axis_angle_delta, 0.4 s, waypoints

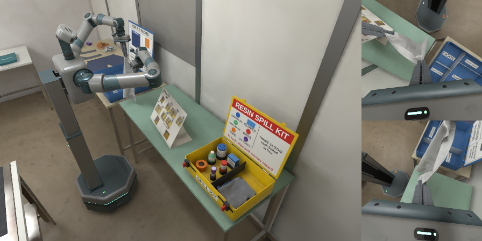R 484 -38 1223, -12 51 -85, 98 20 -2, 2. L 504 138 1319, 0 -5 -100, -60 80 -4, 3. Base. Camera -177 -1665 2094, 43 65 -63, 81 -58 -4

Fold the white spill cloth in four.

right position: -1.8 -2.3 2.3; rotation: -0.91 -0.12 -0.40 11.2; gripper: 0.0
left position: -2.3 0.1 -2.2; rotation: 0.00 0.07 1.00 20.1; gripper: 0.6
base: 0.0 0.0 0.0
